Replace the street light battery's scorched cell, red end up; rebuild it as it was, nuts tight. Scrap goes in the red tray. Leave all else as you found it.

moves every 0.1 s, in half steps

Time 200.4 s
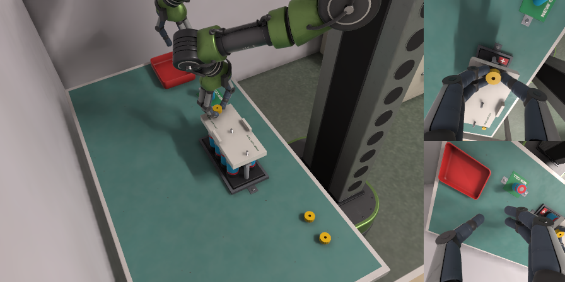C550 R463663484500600500587500451035t500474645i512526646m488526646e555587509 L492681433500600499570501572017t500517645i512483646m488484646e554586406

L498498502504334500500
L498498502502334500500
L498498502502334500500
L500498500502338502500
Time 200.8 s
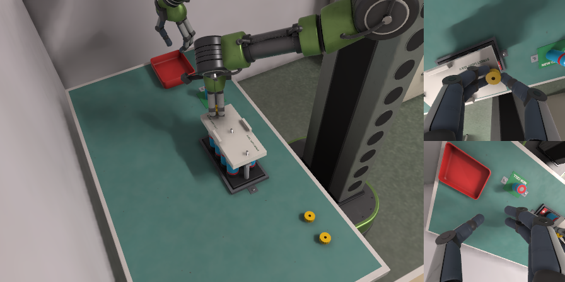C550 R463663484500600500587500451035t500474645i512526646m488526646e555587509 L492681433501600499500501600017t500517645i512483646m488484646e569589402

L500498500502350502500
L500498500502372504500
L500498502502412504500
hold
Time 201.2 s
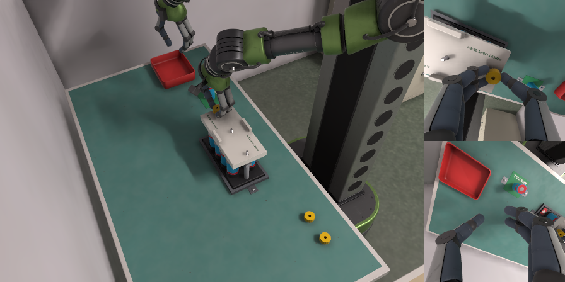C550 R463663484500600500587500451035t500474645i512526646m488526646e555587509 L492680433500600500431500572017t500517645i512483647m488484646e580590400

L500498502502480502500
hold
hold
hold
L502498500500524500500t500493498i500506498m500506498
